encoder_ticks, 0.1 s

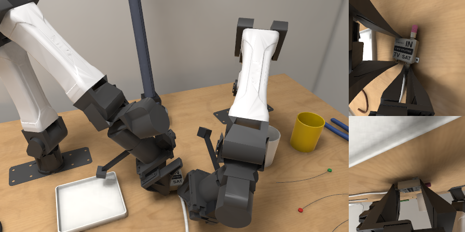R joints 46 -10 145 10 73 -23, 241 -64 13, 17 60 -78, -96 27 0, 60. L joints 40 40 83 57 55 20, 287 -32 17, -37 -44 -81, 22 81 -54, 11. Camera 673 -229 538, -74 34 -58, 41 91 0
2572,1935,3695,2166,2876,1786,60,2498,2509,2993,2694,2669,2279,11

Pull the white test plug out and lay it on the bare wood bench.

2571,1935,3695,2165,2877,1788,50,2498,2515,2982,2703,2670,2278,1
